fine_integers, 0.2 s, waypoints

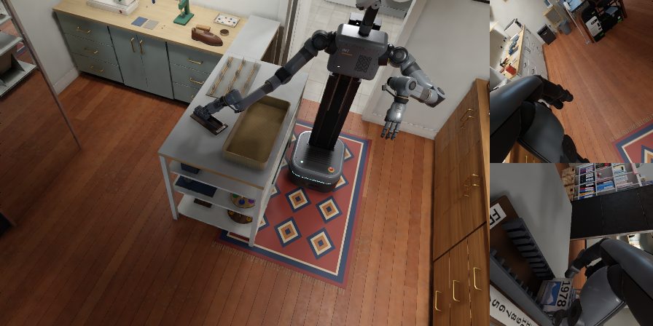R 485 -773 69, -25 -59 -77, 85 -51 11, 29, tips 17 14 124, 26 77 125, 6 44 70, -13 40 63. L 570 207 380, 0 0 -100, -100 0 0, 96, tips 17 13 122, 29 -106 123, 6 -107 125, -18 -107 121. Base. Camera 1910 -186 1583, -59 -13 -79, -29 96 6
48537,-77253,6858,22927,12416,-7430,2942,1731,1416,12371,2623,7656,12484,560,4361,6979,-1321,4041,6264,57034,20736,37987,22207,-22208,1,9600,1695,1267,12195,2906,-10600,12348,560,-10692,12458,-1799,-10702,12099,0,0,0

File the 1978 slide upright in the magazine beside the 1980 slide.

48536,-77246,6362,22929,12405,-7398,1441,1765,1723,12338,2626,7296,12425,560,4361,6968,-1313,4038,6325,57041,20733,37981,22199,-22199,-18,9600,1695,1267,12196,2906,-10599,12349,560,-10691,12459,-1799,-10702,12099,-1,-3,1
